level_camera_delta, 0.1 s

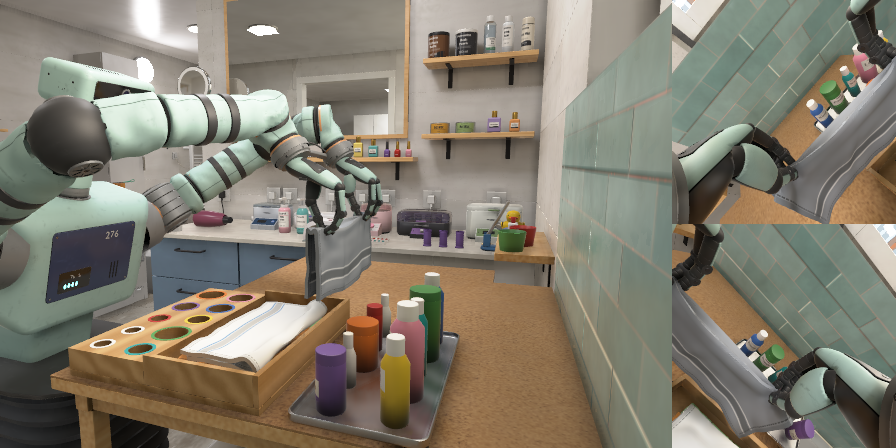R -18 105 731, 0 100 0, 93 0 -37, 1, tips 14 34 103, 18 48 105, 5 46 105. L 50 104 896, 0 100 0, -93 0 38, 1, tips 13 -35 103, 18 -49 105, 4 -47 104. Base. Camera 307, 0 14 99, 100 0 0

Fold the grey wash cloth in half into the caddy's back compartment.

R499500498500500500499t503530483i498477489m499491495 L499499498500500500499t504471483i499522489m500510495 B500500500
